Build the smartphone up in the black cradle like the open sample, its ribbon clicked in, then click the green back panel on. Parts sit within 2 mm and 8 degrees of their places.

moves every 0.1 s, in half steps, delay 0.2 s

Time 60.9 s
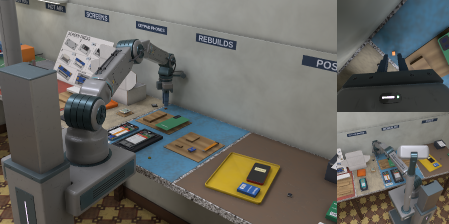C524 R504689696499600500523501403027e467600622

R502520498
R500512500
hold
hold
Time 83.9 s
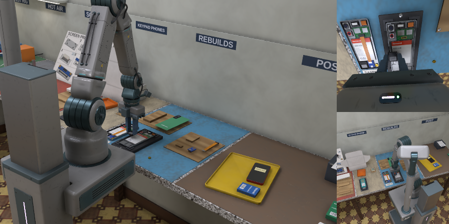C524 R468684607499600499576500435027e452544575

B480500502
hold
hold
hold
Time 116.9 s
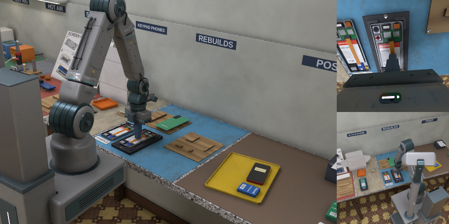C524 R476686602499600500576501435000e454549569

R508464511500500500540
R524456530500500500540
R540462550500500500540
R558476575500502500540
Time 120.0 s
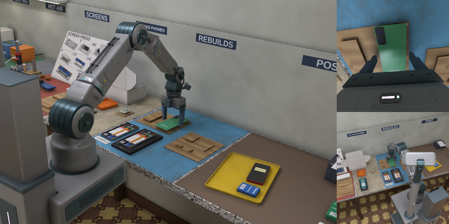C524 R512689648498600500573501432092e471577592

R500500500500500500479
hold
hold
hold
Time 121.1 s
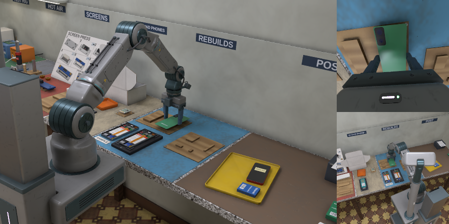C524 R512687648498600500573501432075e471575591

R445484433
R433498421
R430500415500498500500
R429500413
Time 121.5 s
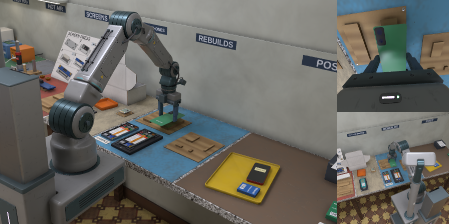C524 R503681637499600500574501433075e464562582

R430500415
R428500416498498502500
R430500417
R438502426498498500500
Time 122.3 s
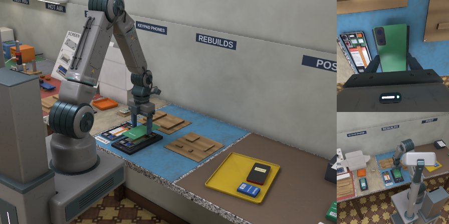C524 R477682607499600500576501435075e452547568

R497520496
R500508500
hold
hold
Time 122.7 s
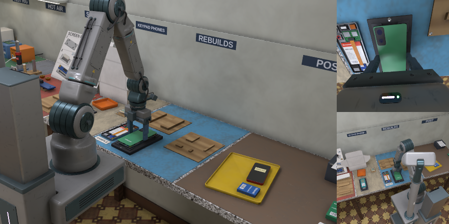C524 R475686604499600500576501435075e454549570

hold
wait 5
R500502500
hold
R500502500
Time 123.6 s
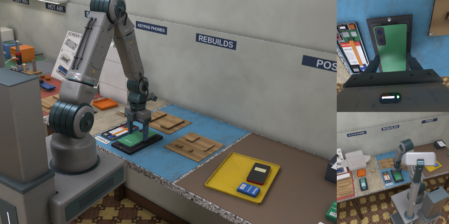C524 R475687604499600500576501435075e454549570

hold
hold
R500500500500500500510
R500500500500500500508
hold
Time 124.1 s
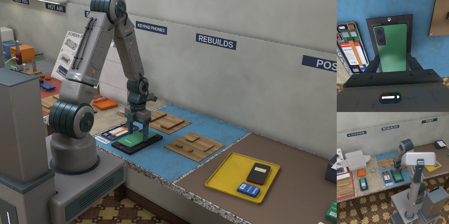C524 R475687604499600500576501435078e454550571

hold
R500498500
R500492500
R500492500
R500494500
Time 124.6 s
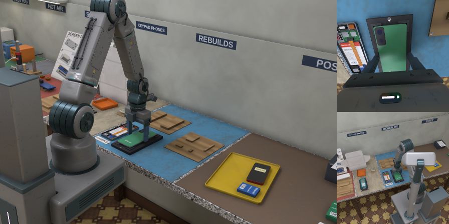C524 R475687604499600500576501435083e454550571

hold
hold
hold
R500500500500500500460
R500500500500500500460
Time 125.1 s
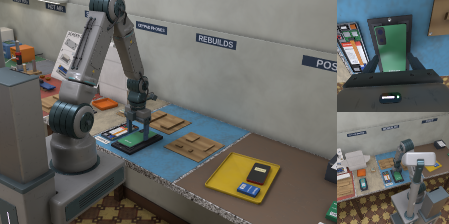C524 R475686604499600500576501435083e453549570

R500500498500500500460
R500500498500500500485
R500500500
hold
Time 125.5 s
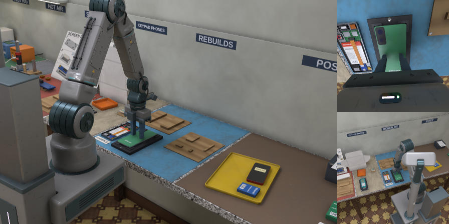C524 R475686604499600500576501435030e453549570

R500502500
R500506500
R500512500
R500514500
R500516500
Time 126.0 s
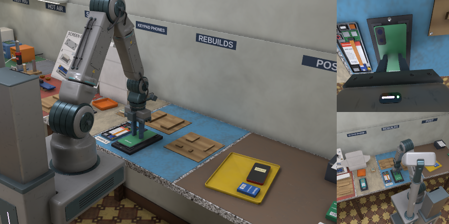C524 R475687604499600500576501435030e454549570

R500520500
R500522500
hold
hold
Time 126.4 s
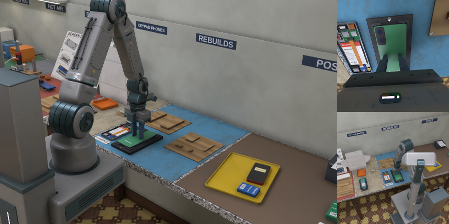C524 R475687604499600500576501435030e454549571

R500514500
R500506500
R500488500
R500468500
R500438500
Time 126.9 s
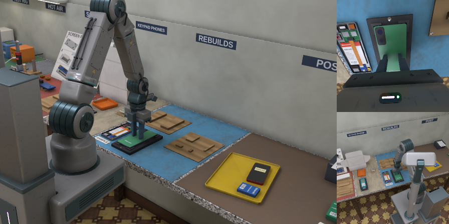C524 R475686604499600500576501435030e454549570

R500420500
R500416500
R500424500
R500440500
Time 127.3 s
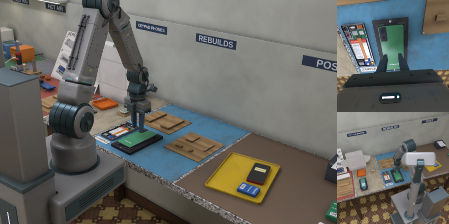C524 R475674604499600500576501435030e449544563

R500458500
R500478500
hold
hold
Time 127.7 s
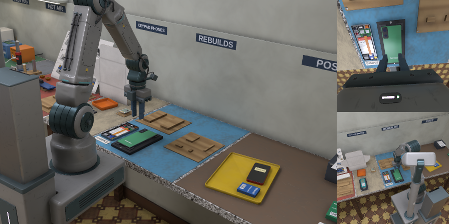C524 R475663604499600500576501435030e444539553

hold
hold
hold
hold
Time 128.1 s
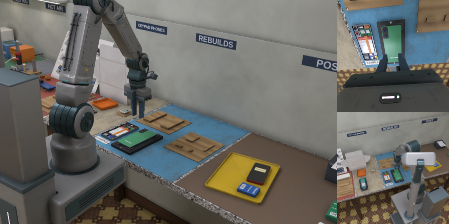C524 R475663604499600500576501435030e444539553

hold
hold
hold
hold
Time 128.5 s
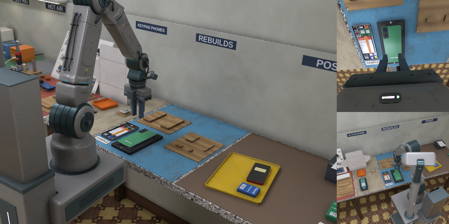C524 R475663604499600500576501435030e444539553

done
